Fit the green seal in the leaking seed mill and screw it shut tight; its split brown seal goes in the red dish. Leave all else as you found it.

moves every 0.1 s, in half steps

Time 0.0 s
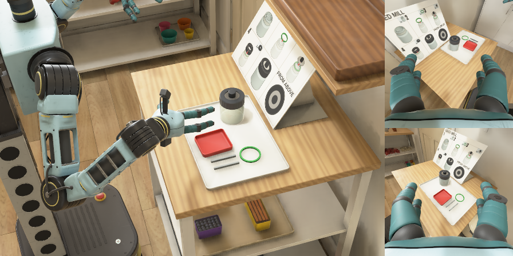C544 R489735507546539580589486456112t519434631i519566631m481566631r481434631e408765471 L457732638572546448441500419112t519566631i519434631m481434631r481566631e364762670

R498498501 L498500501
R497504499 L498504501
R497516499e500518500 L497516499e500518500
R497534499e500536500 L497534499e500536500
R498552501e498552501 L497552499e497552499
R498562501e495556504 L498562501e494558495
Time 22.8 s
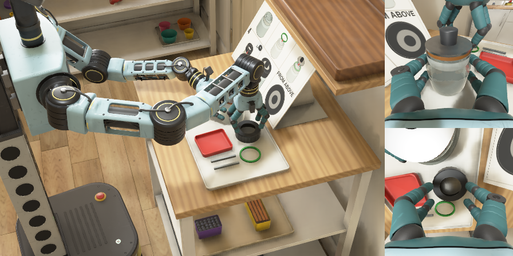C544 R533789554501600502599498516054t519466631i519536631m481537631r481463631e475738503 L521793578570520431430500429066t519540631i519458632m481455631r481543631e407784627

R476416491514534491500t500505500i500488500m500488500r500512500 Li503551481m503556481r503448481
R473418513520544490500t500505500i500495500m500495500r500505500 Li503551481m503556481r503448481
R473422534522552489500t500504500i500495500m500495500r500505500 Li503551481m503556481r503448481
R474434552526556490500t500503499i500496499r500503499 Li503551481m503556481r503448481
R476444564529558491500t500506499i500489498m500489498r500511498 Li503551481m503556481r503448481
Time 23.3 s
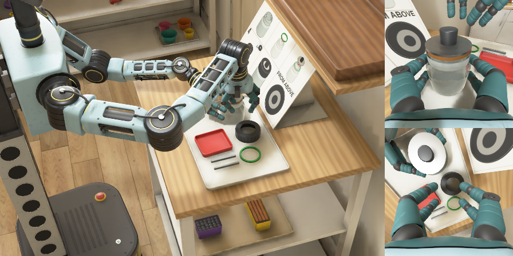C544 R528773559513598515598490481037t519474630i519526631m481527631r481473631e473734493 L521793578570520431430500429066t519540631i519458632m481455631r481543631e407784627

R477456574533558492500t500502500i500496499m500496499r500504499 Li503551481m503556481r503448481
R477466581536558493500t500506499i500491498m500490498r500510498 Li503551481m503556481r503448481
R480486584536556495500t500498501i500504501m500503501r500497501 Li503551481m503556481r503448481
R483502581537554497500 Li503551481m503556481r503448481
R490522562529540499500 Li503551481m503556481r503448481
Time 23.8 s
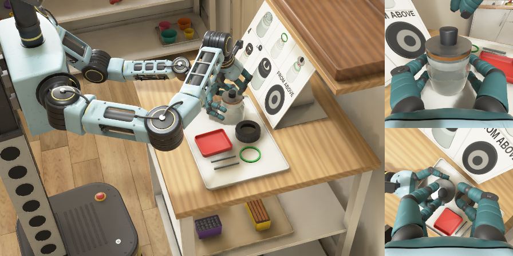C544 R525769576527592530581496441033t519475631i519524631m481524631r481476631e474736494 L521793578570520431430500429066t519540631i519458632m481455631r481543631e407784627

R493534538521526500500t500506501i500495501m500495501r500505501 Li503551481m503556481r503448481
R497536516t500503500i500498500m500498500r500501500 Li503551481m503556481r503448481
R497528505t500506498i500491498m500491498r500509498 Li503551481m503556481r503448481
R498516501t500506500i500495500m500494500r500505500 Li503551481m503556481r503448481
Rt500504500 Li503551481m503556481r503448481
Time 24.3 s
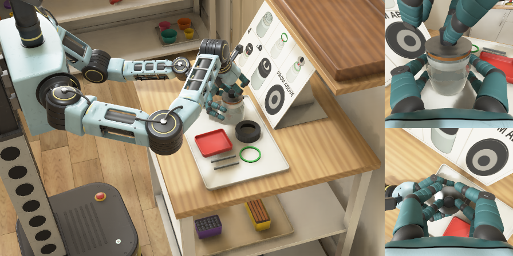C544 R524774580529589534576500435019t519482631i519517630m481518631r481482631e473739494 L521793578570520431430500429066t519540631i519458632m481455631r481543631e407784627

R498502501t500504501i500497501m500502501r500498501 Li503551481m503556481r503448481
Rt500502499i500498499m500496499r500503499 Li503551481m503556481r503448481
Rt500506497i500491496m500488495r500511496 Li503551481m503556481r503448481
Rt500509495i500485493m500481492r500518493 Li503551481m503556481r503448481
Rt500509496i500485493m500480491r500519492 Li503551481m503556481r503448481
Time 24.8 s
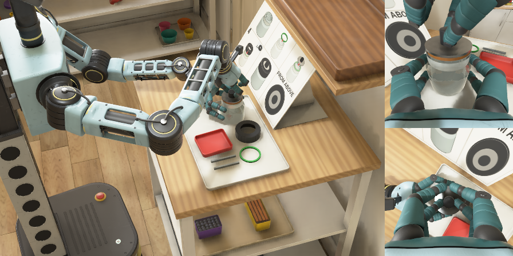C544 R524775580529589534576500435000t519491627i519506627m481517631r481483630e473739494 L521793578570520431430500429066t519540631i519458632m481455631r481543631e407784627

Ri500490496m500481492 Li503551481m503556481r503448481
R498496501t500500501i500498500m500485495r500514495 Li503551481m503556481r503448481
R498486501t500494503i500508504m500495499r500504499 Li503551481m503556481r503448481
R496474499t500494503i500509504m500496499r500503499 Li503551481m503556481r503448481
R492458494500502500500t500497501i500505502m500493498r500507498 Li503551481m503556481r503448481
R481450485500506500500t500505498i500494497m500485494r500514495 Li503551481m503556481r503448481
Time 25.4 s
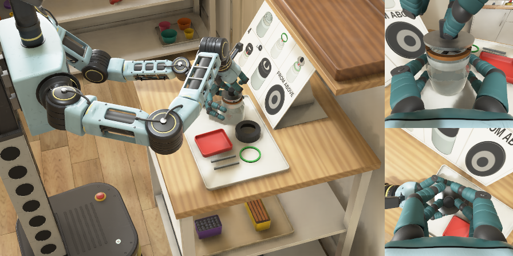C544 R524772580529589534576500435009t519487630i519511629m481518631r481482631e473738494 L521793578570520431430500429066t519540631i519458632m481455631r481543631e407784627

R451456469500510500500t500509496i500487494m500480492r500519492 Li503551481m503556481r503448481
R419474454498514501500t500507497i500489495 Li504551481m503556481r503448481
R393500447498516501500i500494497 Li504551481m503556481r504448481
R383526448498518501500t500497501i500503501m500490496r500510497 Li504551480m503556480r504448480
R387554460499518503500t500493502i500509503m500496499r500503499 Li504551480m504556480r504448480
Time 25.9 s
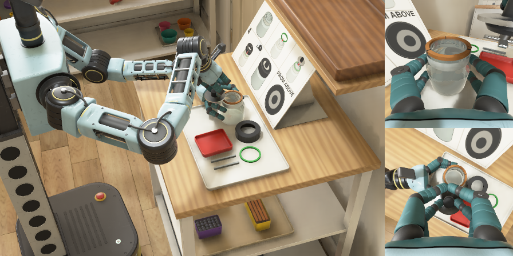C544 R508767571533589531569500428000t519491628i519505627m481517631r481482631e469737483 L521793578570520431430500429066t519540631i519458632m481455631r481543631e407784627

R398576469499518503500t500494502 Li504551481m504556481r504448481
R424594486499516503500t500501500i500501500m500489496r500511496 Li504551481m504556481r504448481
R450600501499514503500t500508497i500490495m500482492r500518493 Li504551480m504556480r504448480
R479588513t500508497i500488495m500481492r500519493 Li504551480m504556480r504448480
R495568516500506500500r500519492 Li504551480m504556480r504448480
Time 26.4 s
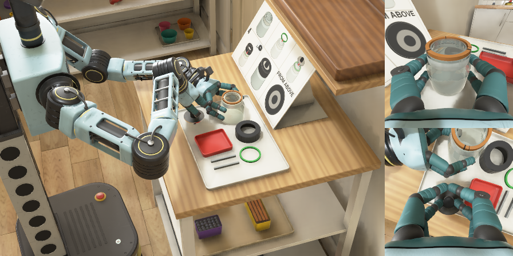C544 R494786568536590527560500420000t519492627i519505626m481516631r481482631e465743478 L521793578570520431430500429066t519540631i519458631m481455631r481543631e407784627

R502544512500502500500t500501500i500498500m500485495r500515495 Li504551481m504556481r504448481
R500528506t500494503i500508504m500496499r500505499 Li504551481m504556481r504448481
R499514503t500494502i500509503r500504499 Li504551480m504556480r504448480
Rt500497501i500505502m500493498r500507498 Li504551480m504556480r504448480
Rt500504498i500494497m500485494r500515494 Li504551480m504556480r504448480
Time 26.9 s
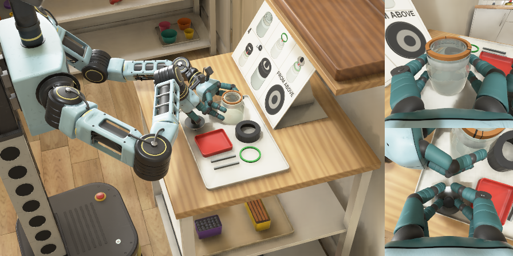C544 R494793569536590527559500420008t519487630i519511629m481517631r481482631e465745479 L521793578570520431430500429066t519540631i519458631m481455631r481543631e407784627

Rt500508496i500487494m500481491r500519492 Li504551480m504556480r504448480
Rt500507497i500489495m500481492 Li504551480m504556480r504448480
Ri500494497 Li504551480m504556480r504448480
Rt500499500i500501500m500487495r500513495 Li504551480m504556480r504448480
Rt500491503i500510504m500498499r500503499 Li504551480m504556480r504448480
Rt500487503i500517504m500505500r500496500 Li504551480m504556480r504448480
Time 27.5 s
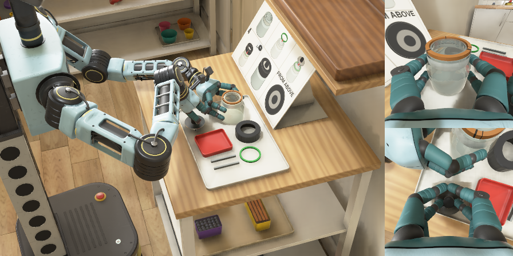C544 R494793569536590527560500420001t519489628i519507627m481517631r481482631e465745479 L521793578570520431430500429066t519540631i519458631m481455631r481543631e407784627

Rt500488503i500516504m500506500r500495500 Li504551480m504556480r504448480
Rm500505500r500495500 Li504551480m504556480r504448480
Rr500497500 Li504551480m504556480r504448480
Rm500501500r500499500 Li504551480m504556480r504448480
R498496501t500497500i500503500m500502500r500498500 Li504551480m504556480r504448480
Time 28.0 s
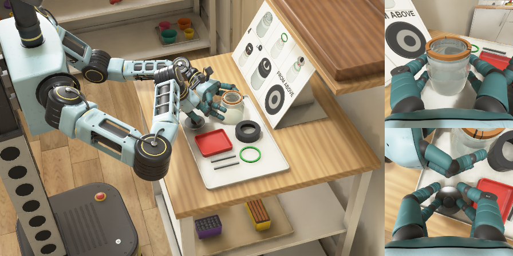C544 R494793569536590527560500420029t519477631i519522631m481523631r481477631e465745479 L521793578570520431430500429066t519540631i519458631m481455631r481543631e407784627

R498484501i500503500 Li504551480m504556480r504448480
R500466500t500494500i500506500m500506500r500494500 Li504551480m504556480r504448480
R508450498t500484500i500517500m500517500r500483500 Li504551480m504556480r504448480
R518438497500498500500t500479500i500521500m500521500r500479500 Li504551480m504556480r504448480
R535438499500496500500t500484500i500517500 Li504551480m504556480r504448480
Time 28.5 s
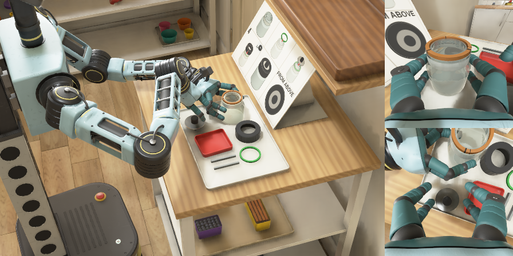C544 R496784569536590527560500420066t519458632i519540631m481540631r481460631e466743479 L521793578570520431430500429066t519540631i519458631m481455631r481543631e407784627

R547442504 Li504551480m504556480r504448480
R557448509500496500500 Li504551480m504556480r504448480
R562454512499496498500 Li504551480m504556480r504448480
R565460515 Li504551480m504556480r504448480
R568466516501496497500 Li504551480m504556480r504448480
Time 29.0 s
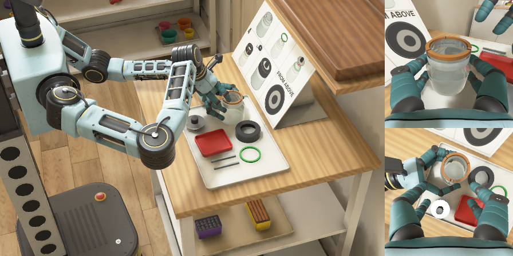C544 R509774571535590528562500422076t519453631i519546631m481546631r481454631e469740483 L521793578570520431430500429066t519540631i519458631m481455631r481543631e407784627

R570474522501496497500 Li504551480m504556480r504448480
R569482527502496499500 Li504551480m504556480r504448480
R565498532499496498500 Li504551480m504556480r504448480
R556514537499496498500 Li504551480m504556480r504448480
R537532532 Li504551480m504556480r504448480
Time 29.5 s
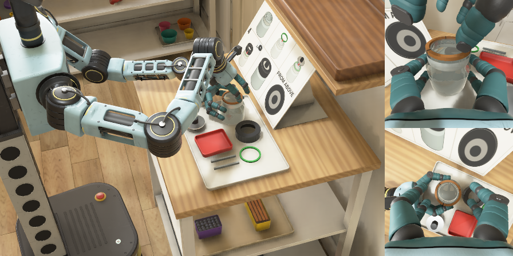C544 R523773577533590529565500424076t519453631i519546631m481546631r481454631e473739492 L521793578570520431430500429066t519540631i519458631m481455631r481543631e407784627

R520538523t500504500i500495500m500495500r500506500 Li504551480m504556480r504448480
R506536513 Li504551480m504556480r504448480
R500528506t500504500i500495500m500495500 Li504551480m504556480r504448480
R499516503t500504500i500495500m500495500r500505500 Li504551480m504556480r504448480
Rt500504500i500496500m500496500 Li504551480m504556480r504448480
